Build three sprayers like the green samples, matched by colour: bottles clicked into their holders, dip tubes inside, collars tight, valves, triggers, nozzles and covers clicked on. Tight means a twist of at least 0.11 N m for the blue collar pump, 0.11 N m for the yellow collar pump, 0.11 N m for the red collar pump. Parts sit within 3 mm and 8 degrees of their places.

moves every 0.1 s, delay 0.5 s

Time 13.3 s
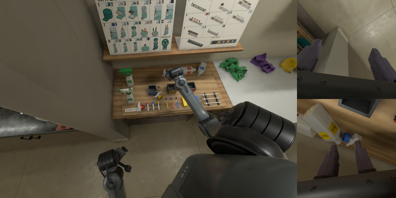C566 R545688385508584554418536456033e580655275 L454695238500600500435500424094e482658154 E450565

hold
L500501500
hold
hold
R495495515503508502500
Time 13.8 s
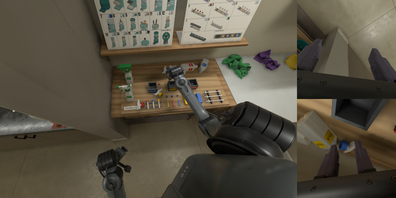C565 R546681389507584554418536455033e582649279 L456688241500600500436500423094e485653157 E450565

R489490532506517505500
R484491547509525508500
R483500553510529509500
R486514549509528508500
R488525543508525507500
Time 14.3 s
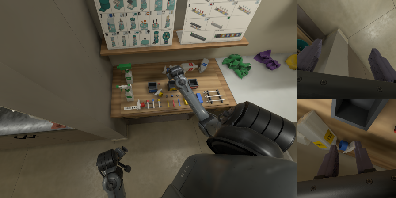C565 R546681389508583555417536457033e583647282 L456687240500600500436500423094e485652157 E450565

R491528531505517504500
R494523519502509500500
R497515508501503499500
hold
hold
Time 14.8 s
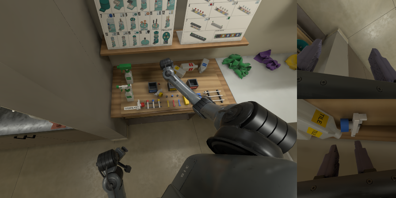C565 R538682415524576560404526506033e568638308 L456687241500600500436500423094e485652157 E450565

hold
R502509507499498501500
R504517513499496501500
R505518514
R505516512
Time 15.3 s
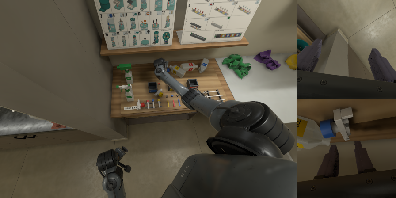C565 R536690422531574560405525519033e560635313 L457687240500600500436500423094e485652157 E450565

R504512510500499500500
R503508507
R502505504
hold
hold
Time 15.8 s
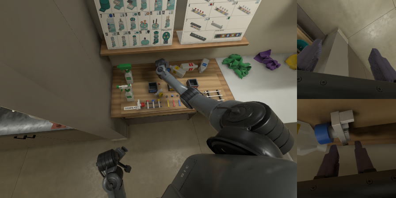C565 R538696427528575560404524516033e556633316 L457687240500600500436500423094e485652157 E450565

R500500500500500500467
hold
hold
hold
hold
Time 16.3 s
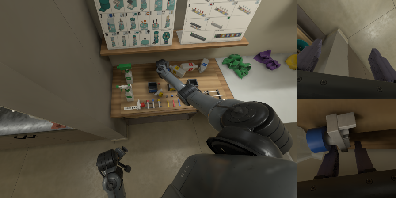C565 R539700430528575560404524515033e554631317 L456687240500600500436500423094e485652157 E450565

hold
hold
hold
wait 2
R500489499
R502478497499500500500
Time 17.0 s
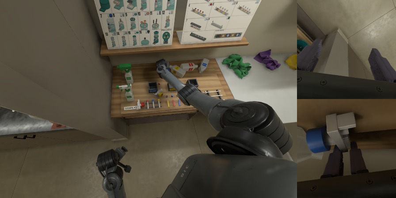C565 R539700430528575560404524515018e554631318 L456687241500600500436500423094e485652157 E450565

R509474487497498498500
R516475476495496496500
R523476464492494495500
R527474459489491496500
R531474458487488498500
R535476460485485499500
R540480462485482500500
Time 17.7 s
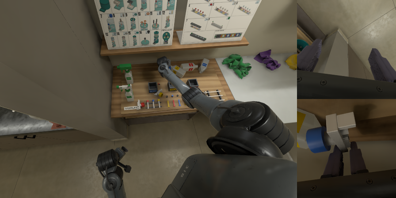C565 R543689424528576558404527511018e564636312 L457687241500600500436500423094e486652157 E450565

R544484465485479502500
R550490471486476503500
R553497476487473504500
R554505483489470506500
R554513488491468508500
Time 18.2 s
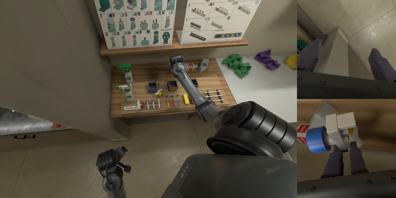C565 R560676402518588545407529479018e578645294 L457687241500600500436500423094e486652157 E450565

R552519492495467509500
R550523495499466511500
R548526494503466513500
R545526493507466515500
R539525488510468515500
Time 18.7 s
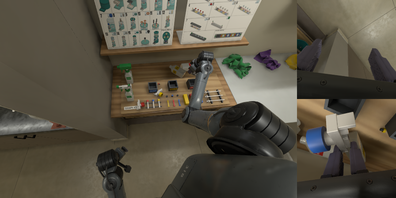C565 R589675391490596526429512430018e557644297 L456687241500600500436500423094e486652157 E450565

R534522483513471515500e560479507
R526517481513476513500e555482498
R519512482511481510500e548483493
R511507487507488507500
R504503494503495503500
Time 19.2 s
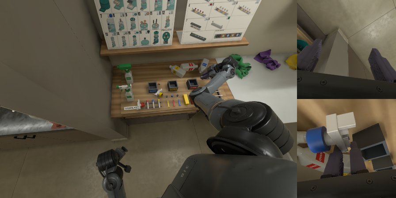C565 R614688386452586515483508402018e578630317 L457687241500600500436500423094e486652157 E450565

hold
hold
hold
R500506500
R500513501
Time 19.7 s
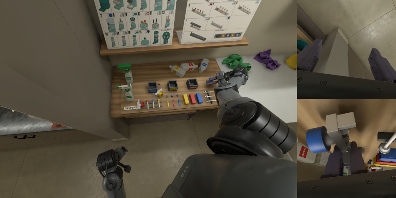C565 R624698373434574512509524403018e599626309 L456691235500600500436500424094e485656151 E450565

R501513501
R501508501
R500504500
R500502500
hold
